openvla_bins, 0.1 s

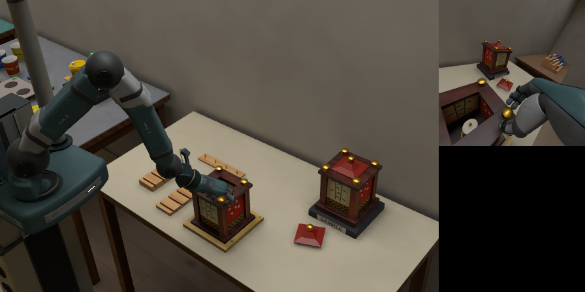R 3 167 1767, 18 51 84, 95 14 -29, 34, tips 15 22 124, 24 71 125, 6 71 125. Base. Camera 1361, -7 -81 -59

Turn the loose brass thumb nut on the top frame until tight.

128 128 128 112 114 122 89 128 128 128 128 128 128 128 128 128 128 128 128
